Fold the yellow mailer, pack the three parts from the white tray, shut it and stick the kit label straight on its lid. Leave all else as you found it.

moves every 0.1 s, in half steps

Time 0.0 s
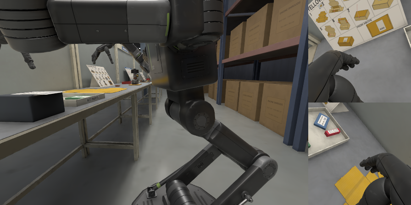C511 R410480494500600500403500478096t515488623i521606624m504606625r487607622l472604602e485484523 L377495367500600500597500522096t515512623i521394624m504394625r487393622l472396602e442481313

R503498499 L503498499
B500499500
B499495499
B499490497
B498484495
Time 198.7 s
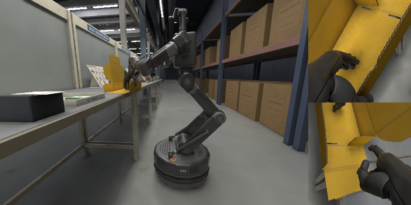C511 R455511632510599508425513436000t531583588i527643597m505540564r490537559l477537554e532467686 L450527553528594480578466448072t519484624i521395624m504399624r487392621l472395601e483491478

hold
Lt499508500i500499500m500501500
Lt499509500i500499500m500501500
Lt499509500i500499500m500500501
Lm500499500
Lt500501499
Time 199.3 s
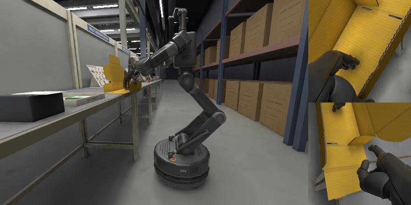C511 R455511632510599508425513436000t531583588i527643597m505540564r490537559l477537554e532467686 L450527553528594481578466448080t518493624i521396625m504400624r487392621l472395601e483491478

Lt500497499
hold
hold
hold
R520496511506488496500
R540492524511474493500
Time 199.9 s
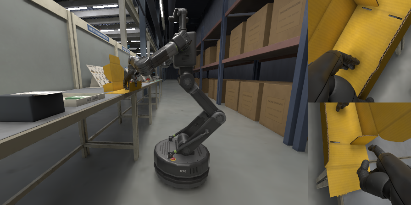C511 R457511634511599511429516432000t531583588i527643597m505540564r490537559l477537554e532467686 L450527553528594481578466448077t519490623i521396625m504399624r487392621l472395601e483491478

R550488534514466490500
R550488534514466490500
R551488532514466490500
R551488532514466490500
R549488531515466488500
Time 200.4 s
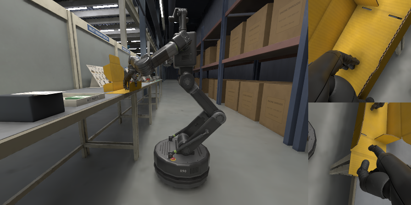C511 R471508643513595527454530417000t531583588i527643597m505540564r490537559l477537554e539462690 L450527553528594481578466448077t519490623i521396625m504399624r487392621l472395601e483491478

R546494526514468490500
R537516510511474491500
R526544492506482494500
R510572470504492495500
R498584455503498499500e479530489
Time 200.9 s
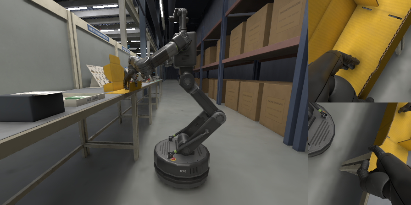C511 R478518643513592536470538413000t531583588i527643597m505540564r490537559l477537554e541463690 L450527553528594481578466448078t519490623i521395625m504399624r487392621l472395601e483491478

R486576441
R478554440
R466528463
R454506493
R446496505
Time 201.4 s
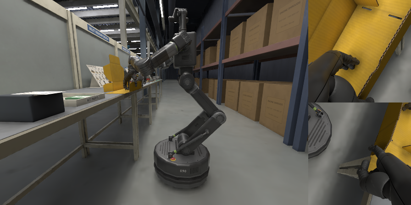C511 R471528634513592537470539413000t531583588i527643597m505540564r490537559l477537554e531470685 L450527553528594481578466448077t519490623i521396625m504399624r487392621l472395601e482491478

R441496499
R436496485
R432496471i499500501
R437496454i498499502
R450498441i497499501
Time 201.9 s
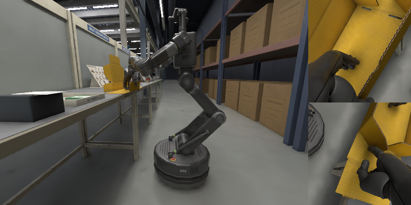C511 R456527629513592536470538413000t531583588i527642599m505540564r490537559l477537554e518473677 L450527553528594481578466448077t519490623i521396625m504399624r487392621l472395601e483491478

R467498430i497501499
R483498425i498504495
R504500425i500507492
R522500427498500499500i502508490
R542502438497500491500i505506491e488506485
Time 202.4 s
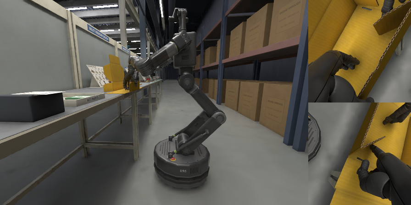C511 R455527609514592536470538412000t531583588i525648592m505540564r490537559l477537554e509477668 L450527553528594481578466447077t519490623i521396625m504399624r487392621l472395601e483491478

R545502454497500484500i506503495
R506500494499500491500i507502495
R464498532501500503500t500500499i506503494
R453496564501500509500t500500497i501504494 Lt499502501
R469496580501500511500t500500499i497504494 Lt499500500
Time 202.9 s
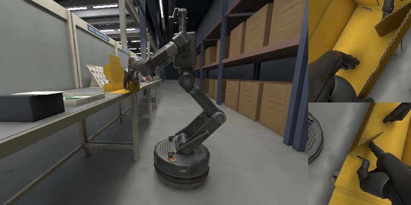C511 R453527614515592536471539413000t531583586i531650588m505540564r490537559l477537554e508476667 L450527553528594481578466447079t519491623i521396625m504399624r487392621l472395601e483491478

R495498585501500509500i495500501 Lt499499500
R513494580i497496506 Lt500496500
R516462566i498494508 Lt500494499
R511428550i499495507 Lt500493499
R506404538i499497504
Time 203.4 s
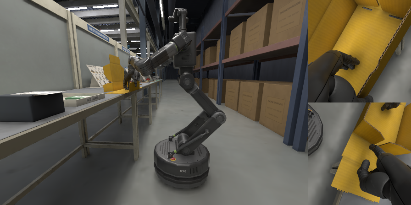C511 R455517632512593536470538413000t531583587i527645595m505540564r490537559l477537554e517471677 L450527553528594481578466448073t518486623i521396625m504399624r487392621l472395601e483491477

R504408533
R501438522501500498500
hold
R500498500
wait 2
Lt500504501i500499500m500500501
Lt499507501m500501500
